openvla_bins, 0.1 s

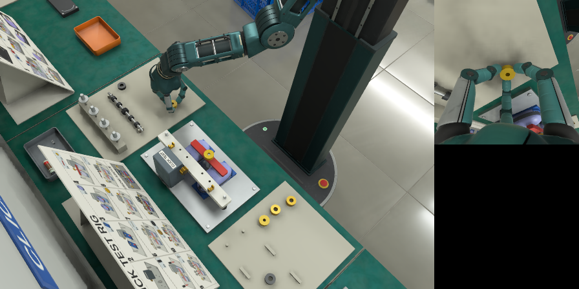R -149 -137 1270, 7 54 84, 89 35 -29, 26, tips 0 -20 153, 20 12 153, -19 11 153. Base. Camera 1051, 3 -50 -86

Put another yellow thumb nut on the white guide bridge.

128 128 128 128 128 128 15 128 133 126 122 125 124 134 125 125 128 128 128
